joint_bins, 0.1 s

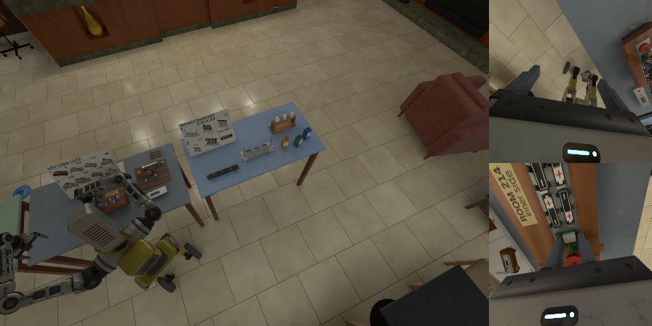R joints 106 10 -110 72 -69 79 -3, 507 -23 108, 0 0 -100, -87 49 0, 28. L joints 150 50 -124 91 125 -105 46, 400 300 335, 0 0 -100, 20 -98 0, 110. Torso joints 395. Base. Camera -641 -261 1642, 30 -38 -87, -79 -61 -1

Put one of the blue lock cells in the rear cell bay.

131 136 129 134 128 130 121 65 128 127 128 128 128 128 128 255 128 128 128 128
